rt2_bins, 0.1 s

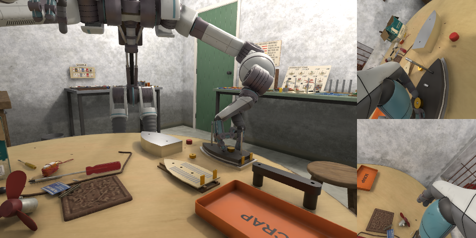R 613 -212 423, 0 0 -100, 100 0 0, 119, tips 21 -14 152, 30 130 154, 6 130 155. L 620 294 52, 35 -2 -94, 8 100 1, 15, tips 22 -33 153, 23 -84 155, 9 -54 92. Base. Camera 1236 -54 291, -95 25 -21, 25 97 0

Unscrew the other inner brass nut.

0 128 128 128 128 128 128 0 128 128 128 128 128 128 128 128 128 128 128 128 128 128 94 224 128 126 128 128 130 128 128 128 128 128 128 128
